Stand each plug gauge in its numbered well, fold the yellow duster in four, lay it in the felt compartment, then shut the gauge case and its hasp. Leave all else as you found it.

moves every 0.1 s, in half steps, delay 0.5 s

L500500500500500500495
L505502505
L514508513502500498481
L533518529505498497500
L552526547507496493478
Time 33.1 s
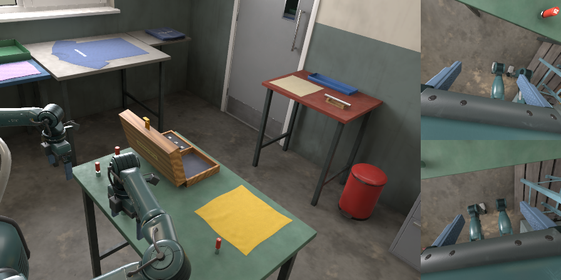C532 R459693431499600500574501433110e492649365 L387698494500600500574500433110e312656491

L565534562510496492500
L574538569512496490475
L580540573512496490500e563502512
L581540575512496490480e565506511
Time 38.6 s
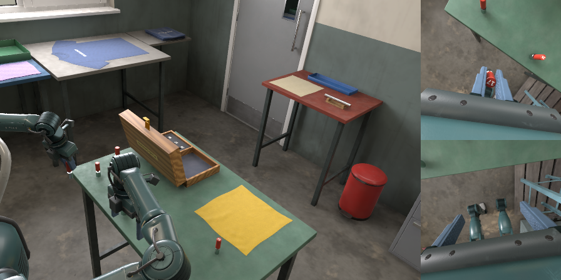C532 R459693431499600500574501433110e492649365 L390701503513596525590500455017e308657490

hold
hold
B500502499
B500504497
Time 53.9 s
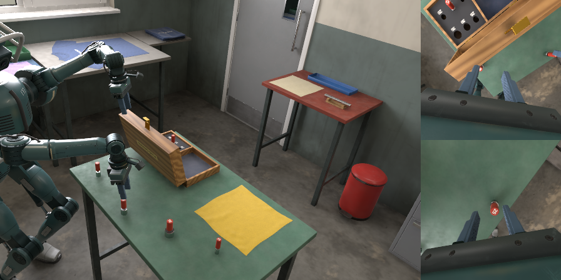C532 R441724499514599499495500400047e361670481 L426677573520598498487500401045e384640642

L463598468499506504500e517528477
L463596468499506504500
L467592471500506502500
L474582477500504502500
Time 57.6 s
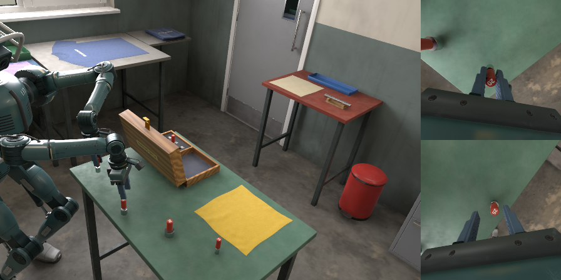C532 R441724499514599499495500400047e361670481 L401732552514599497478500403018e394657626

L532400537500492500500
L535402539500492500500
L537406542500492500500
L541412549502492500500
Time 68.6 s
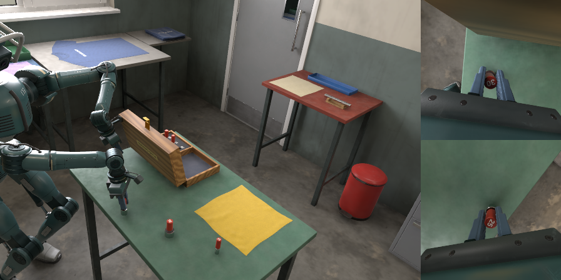C532 R440739497514599499495500400020e361677479 L416738586530593523560500420021e391664645

R491406515500498500500 L479400484500504500500e488450498
R481422533500496500500 L474396485500512500500e484446501
R467446555500492500500 L473394493500522500500
R456472577500490500500 L477400502500528500500
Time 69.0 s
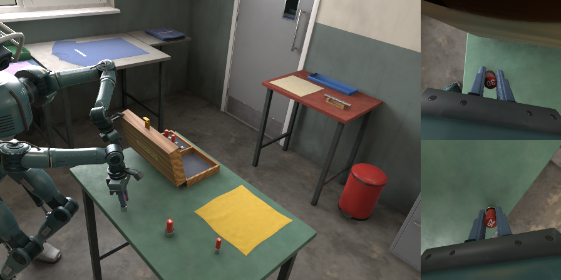C532 R440733497514599499495500400020e361675478 L416732586530593523560500420021e390663646

R449488592500488500500 L482410509500534500500
R446500598502488502500 L483418513500536500500
R444502597502486500500 L483420515500538500500
R445502595500488500500 L485422513500536500500
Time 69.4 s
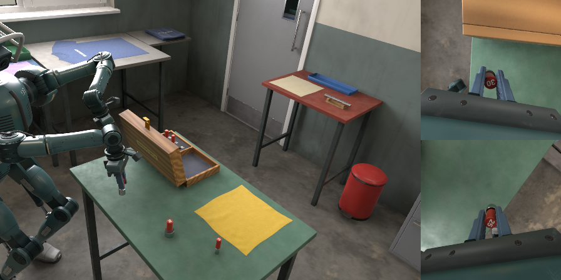C532 R437715502514599499497500400020e360665478 L411711583531593521555500416021e388653646

R450500588500488500500 L486428511500532500500e475482526
R462500570500490502500 L488444508500526500500e480484519
R472502548502494500500 L493462505500518500500
R485502526502496500500 L497480504500510500500
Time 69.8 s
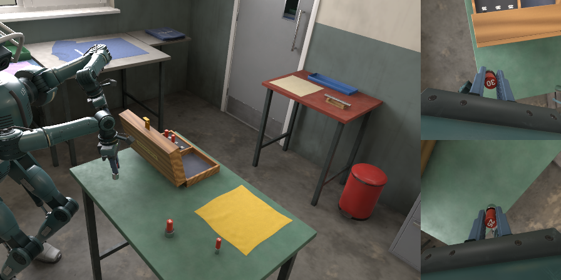C532 R428713519514599500504500400020e359662477 L408694584535593513535500406021e382646652

hold
L500498500
R500498500
hold
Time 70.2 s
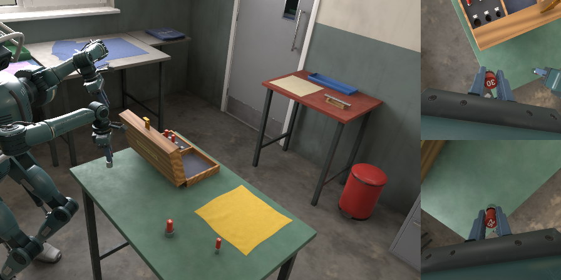C532 R418713538514599501514499401020e360661482 L404678587537593504510500401021e377643658

B500501498
B499503493
B497507485
B496511477
B495515469
B494519461
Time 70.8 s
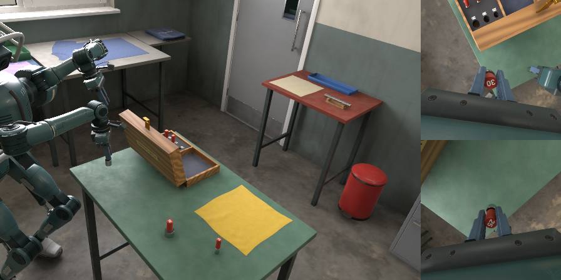C532 R416713540514599502515500401020e361661482 L404677587538593503508500400021e376643659

R500500500 B493522453
B492525447
B491528441
B490530435
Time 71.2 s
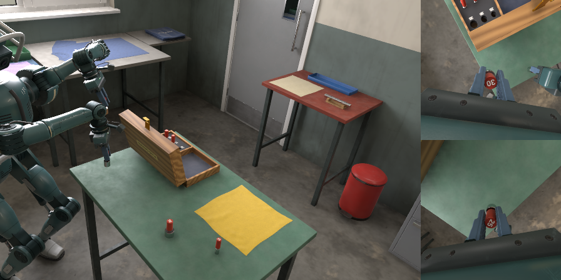C532 R415713539514599502512500401020e357661483 L405677586538593502505500400021e380643658

B490533430
B489535426
B489537422
B489538419
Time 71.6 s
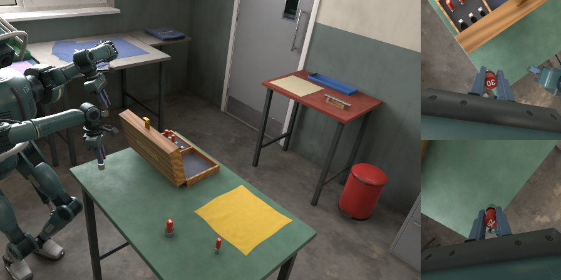C532 R410713532514599500498500400020e345661484 L406677580537593496490500400021e391643655

B489540417
B488541416
B488541415
B488540415
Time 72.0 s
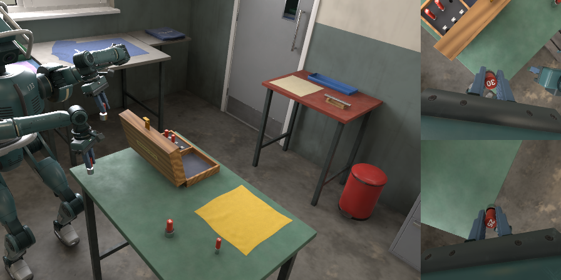C532 R401713523514599497477500403020e328661489 L407677571536593489471500404021e407643648

B488540416
B489539417
B489538420
B489536423
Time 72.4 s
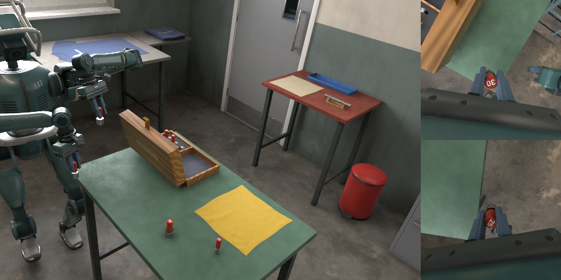C532 R390713516513599494457500410020e309661500 L406677561533593481451500413021e425643635

B489534428
B490532432
B491530437
B492527443
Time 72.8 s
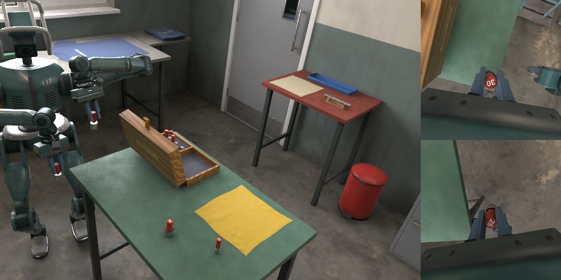C532 R373713511511599491434500425020e293661516 L401677550526593473429500430021e438643618

B492524450
B493520456
B494517463
B496513472
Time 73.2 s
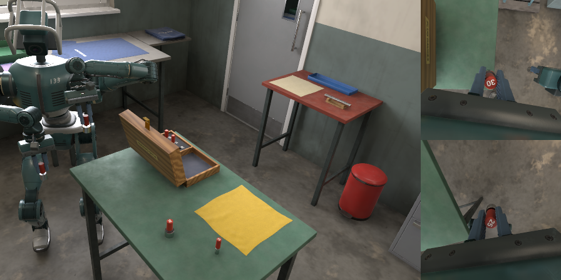C532 R359713510509599489419500441020e282661532 L395677542520593468415500447021e446643600

B497510480
B498506488
B498502494
B497501497
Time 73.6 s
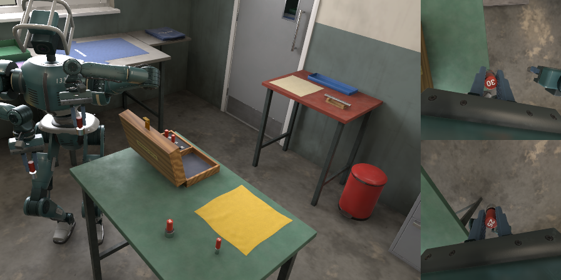C532 R350713511507599488411500454020e277661545 L390677538515593465408500461021e449643587

B494502494
B489504489
B484506483
B480508479
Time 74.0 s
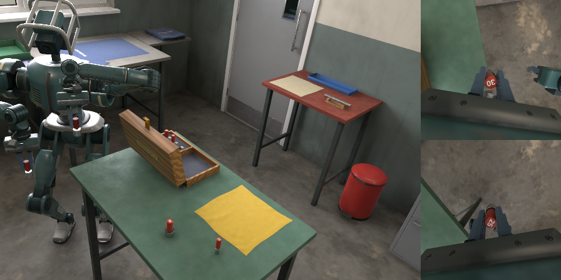C532 R346713512506599487408500460020e276661551 L388677536512593464406500467021e450643581

B476510475
B472511471
B468512466
B464514462
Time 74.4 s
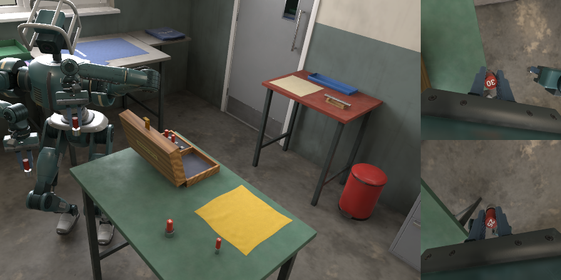C532 R345713514505599487408500462020e275661554 L387677537512593464405500469021e450643582

B460516458
B456518454
B453519451
B450521447
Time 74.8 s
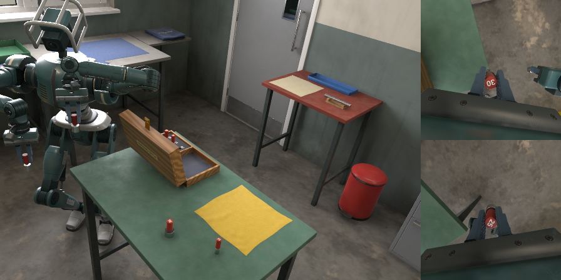C532 R340713522505599487405500467020e273661569 L384677542509593464403500474021e450643583

B447522444
B444524441
B442525438
B440526435
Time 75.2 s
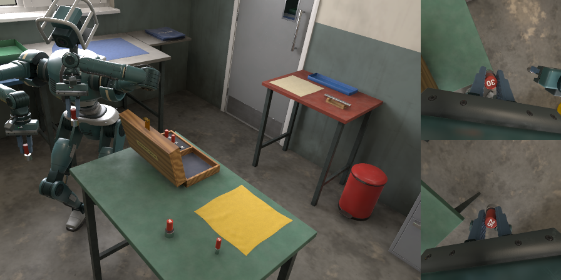C532 R333713541503599486402500480020e272661594 L379677555504593463401500488021e449643587

B438527433
B435528432
B433528430
B432529428
